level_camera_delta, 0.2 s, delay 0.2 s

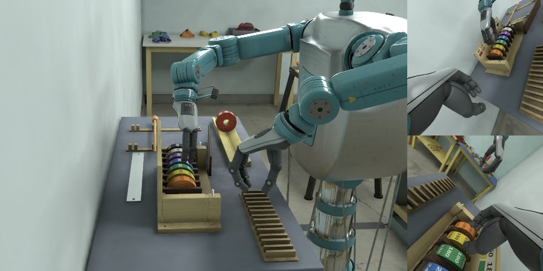R -32 451 1112, -8 100 -1, 8 -1 -100, 37, tips 16 20 125, 24 72 126, 6 72 126. L 116 397 824, 0 100 0, 91 0 -41, 24, tips 15 -27 124, 24 -66 125, 6 -67 126. Base. Camera 601, 1 34 94, 100 -3 0

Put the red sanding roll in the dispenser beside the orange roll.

R524500604500499501499t500501500i500499500m500499500 L500500500500500500499t500500500i500500500m500500500 B500500500
